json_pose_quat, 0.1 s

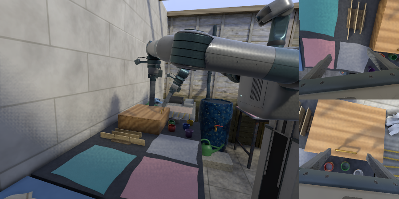R 502 -377 173, 42 -12 -90, -25 -97 2, 128. L 602 -37 257, 0 0 -100, 0 -100 0, 128. Base. Camera 598 725 409, 2 -98 -19, -100 -3 4
{"right": {"position": [0.502, -0.377, 0.173], "rotation": [0.036, 0.967, -0.121, 0.220], "gripper": 0.128}, "left": {"position": [0.602, -0.037, 0.257], "rotation": [0.001, -1.000, 0.000, 0.001], "gripper": 0.128}, "base": [0.000, 0.000, 0.000]}

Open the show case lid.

{"right": {"position": [0.517, -0.368, 0.138], "rotation": [0.033, 0.962, -0.131, 0.239]}, "left": {"position": [0.601, -0.037, 0.257]}}
